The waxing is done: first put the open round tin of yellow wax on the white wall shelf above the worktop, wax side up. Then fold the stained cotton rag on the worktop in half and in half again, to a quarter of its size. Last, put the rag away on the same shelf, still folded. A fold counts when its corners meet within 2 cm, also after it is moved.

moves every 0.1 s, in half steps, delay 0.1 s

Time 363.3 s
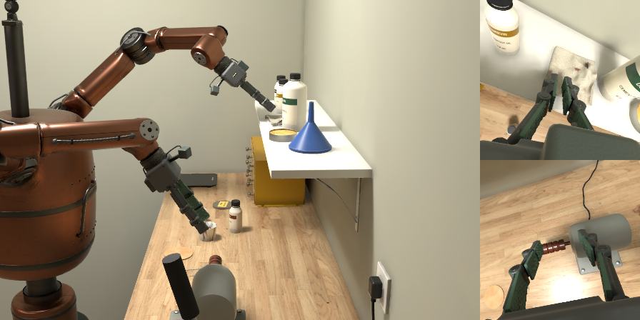C517 R475636573557582501502500400069e366575522 L523588693575566500512487402013e410544751

L498534496504500500500
L499518492508500499512
L499506486510500501500
L501504482512500503522
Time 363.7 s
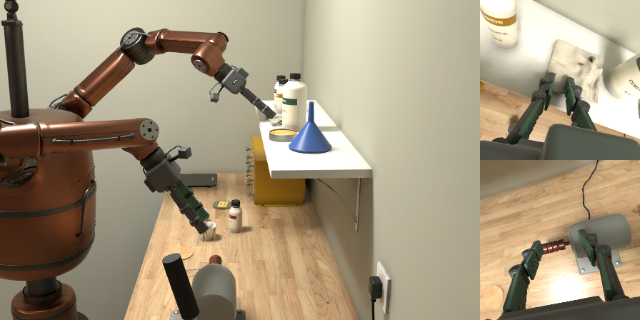C517 R475636572557582501502500400069e366575522 L523593691575566502512490401028e410544749

L503504480
L503504480508500501520
L503504482
L505506482504500500522
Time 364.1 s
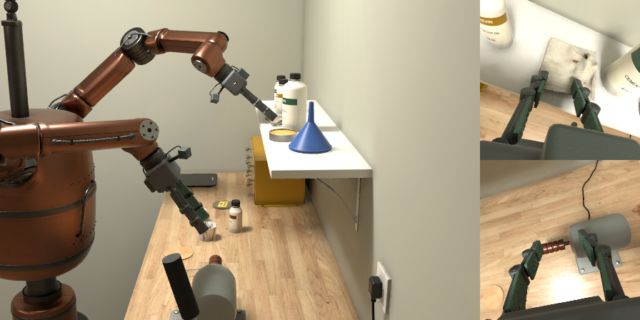C517 R475636572557582501502500400069e366575522 L523593688574567505512495401054e411544744

L505506482
L507506481502498502518
L507506481
L507508481502500502518
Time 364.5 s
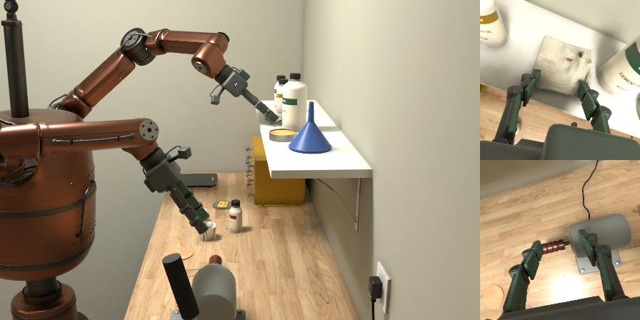C517 R475636572557582501502500400069e366575522 L524593685574567507512497401080e413544741

L507506483
L505506486502500500511
L505506488
L505506488
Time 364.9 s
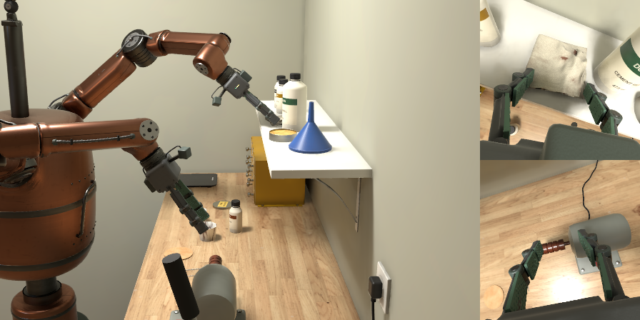C517 R475636572557582501502500400069e366575522 L525594682574567507512498401098e414545738

hold
hold
hold
hold
L500492500
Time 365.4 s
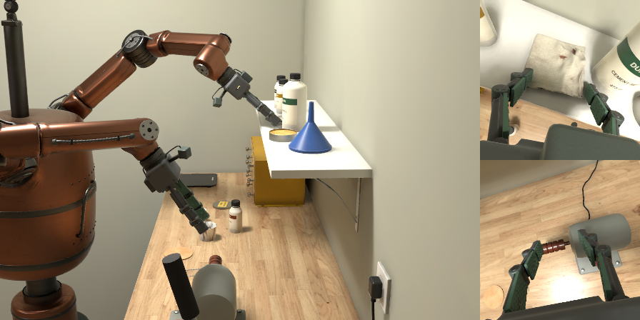C517 R475636572557582501502500400069e366575522 L525594681574567508512498401098e414545736

L500480500498500500497
L500468500498502500500
L500460502498504502487
L501454508500508504500
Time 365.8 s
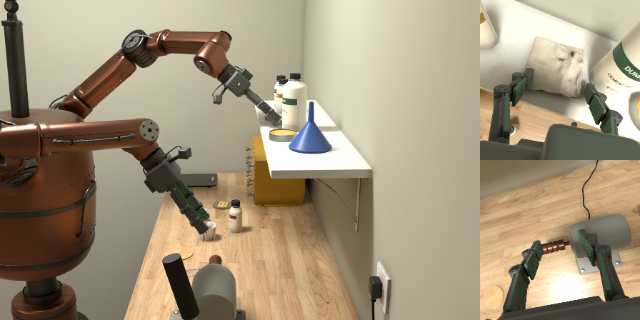C517 R475636572557582501502500400069e366575522 L526591681574567507512498401094e414545736

L505452512503512508483
L509452513503514510500
L511456513503516512500
L509468509
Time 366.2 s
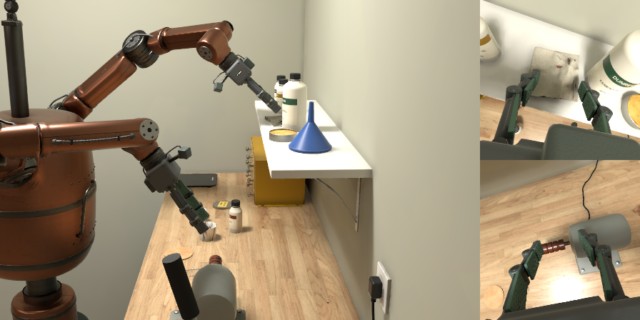C517 R475636572557582501502500400069e366575522 L527583683571571503504500400075e415546738

hold
hold
hold
hold
L496506504502496498486
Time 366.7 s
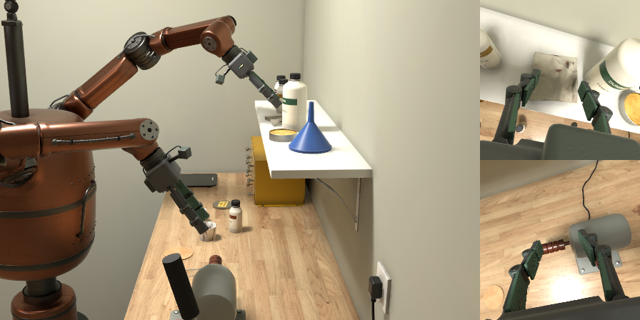C517 R475636572557582501502500400069e366575522 L527580683569572501502500400075e416547738

L493512509506492498472
L489518513508488497500
L489518513510486497466
L491520513508486497500
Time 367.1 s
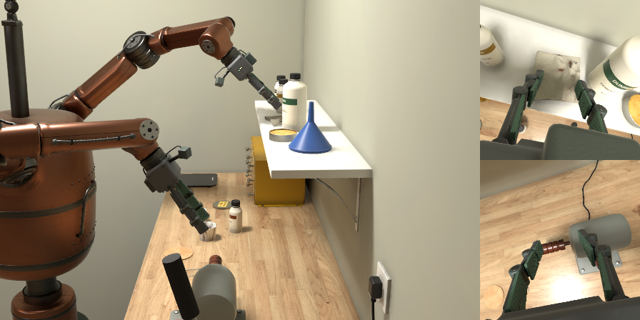C517 R475636572557582501502500400069e366575522 L526582685570571506506503400054e415546737

L491522511508488497480
L493530511506490498500
L492534507
L496542504
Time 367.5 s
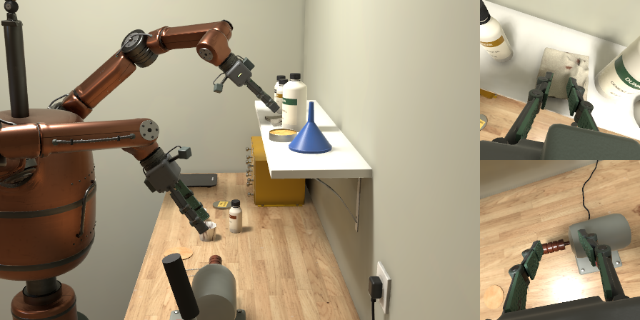C517 R475636572557582501502500400069e366575522 L525586686570570514513507401029e414545735

L498542502502498500497
L500534500e502502496
L500518498502500500497
L500506494
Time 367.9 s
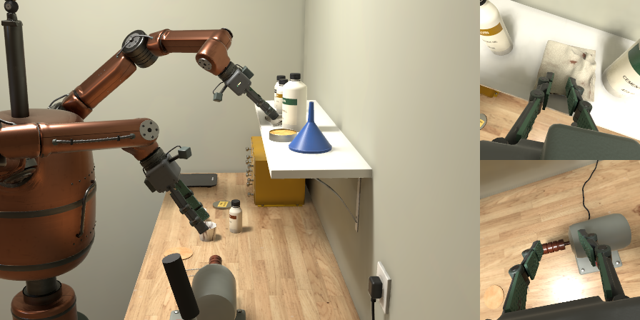C517 R475636572557582501502500400069e366574522 L525593687571569515514508401025e414545735

L500502496502500502495
L500502496502500502500
L502502496504500502496
hold
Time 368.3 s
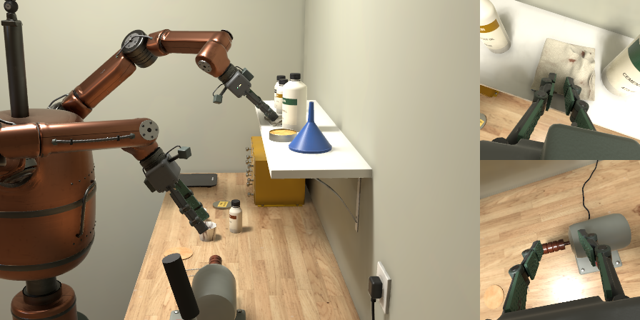C517 R475636572557582501502500400069e366574522 L525593686570569516514508401018e414545734

L500502496504500500500
L500502496
hold
hold
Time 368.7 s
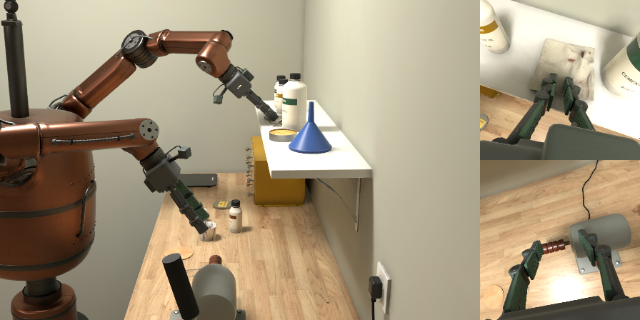C517 R475636572557582501502500400069e366574522 L525593685571569517514510401015e415545733

hold
hold
L500498500512500503506
L500496500524500504516
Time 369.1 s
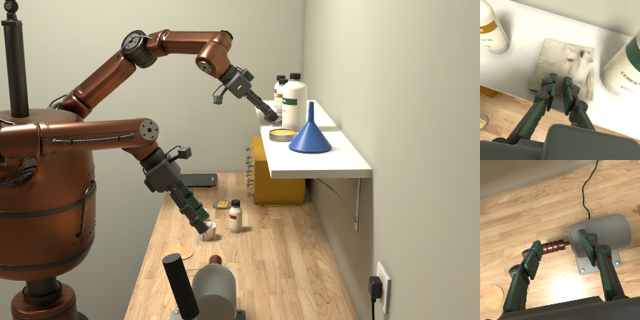C517 R475636572557582501502500400069e366574522 L525593685570569518514511402017e415545732

R500500500 L498494502531500506500
L498494502528500504520
L499494508520500503500
L497496514510500501500
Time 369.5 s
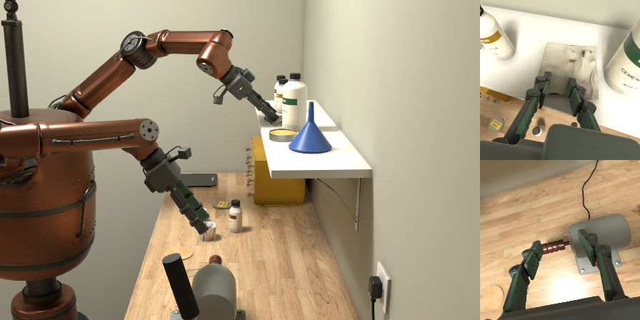C517 R475636572557582501502500400069e366574522 L525592685569567528513527405042e415546725

L497500518494500500500
L497504516478500498500
L499508514468500496500
L499510512466500497497
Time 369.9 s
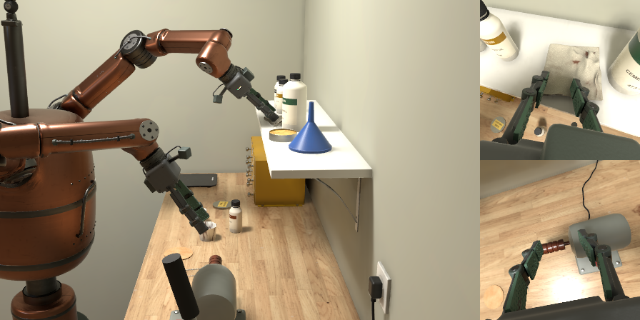C517 R475636572557582501502500400069e366574522 L525592687570568523514519403044e414545731

L499508508476500498500
L500506502486500499494
L502504496496500500500
L502502494500500500495
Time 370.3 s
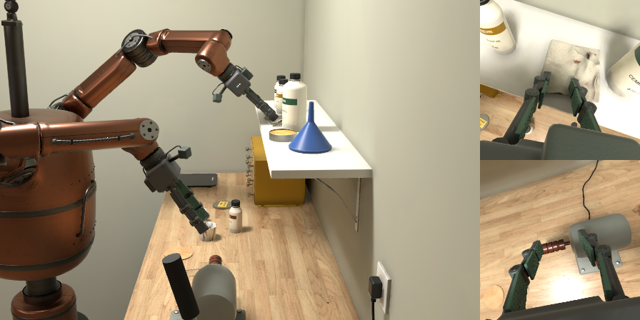C517 R475636572557582501502500400069e366574522 L524593688571569516514508401037e414545737

L502502494
L500502494502500500496
L500502494
L502502494
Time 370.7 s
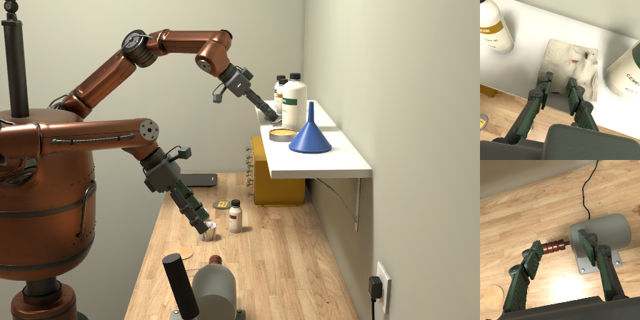C517 R475636572557582501502500400069e366574522 L525593687571569516514508401029e414545736

hold
hold
L500502500
hold
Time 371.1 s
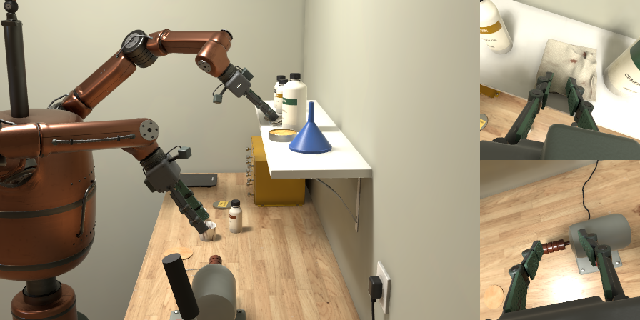C517 R475636572557582501502500400069e366574522 L525593687571569516514509401029e414545735

hold
L500498500512500503505
L500496498524500504515
L500494500531500506500
L500494502526500504520
L499496510512500501500
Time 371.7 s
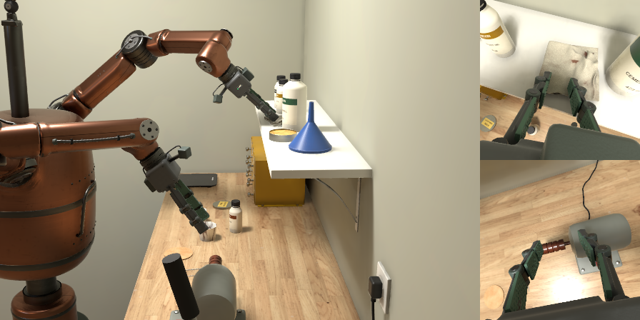C517 R475636572557582501502500400069e366574522 L525592687569568524514520403044e415545729

L497500516496500500500
L497504518482500497500
L499508516472500496500e492496555
L499512512470500496500e492498557
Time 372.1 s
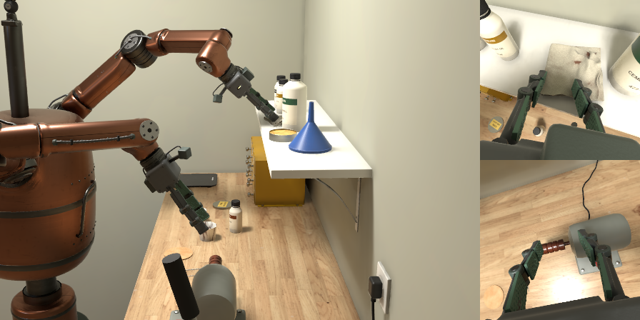C517 R475636572557582501502500400069e366574522 L524592688569568524514520403052e414545731

L501512510472500496497e494500551
L500508504
L500506500490500501492
hold
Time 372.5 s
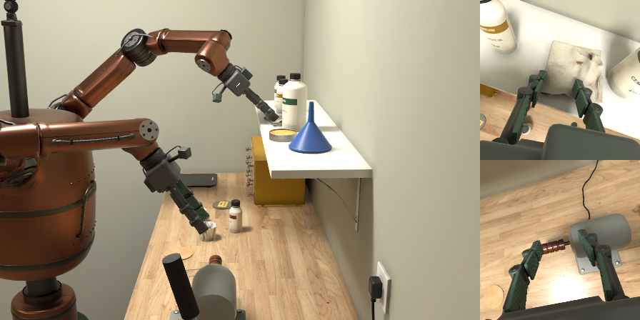C517 R475636572557582501502500400069e366575522 L524593690571569512514503401053e413545740

L500504496500500502490
L500502494
L500502496502500500490
L502502496
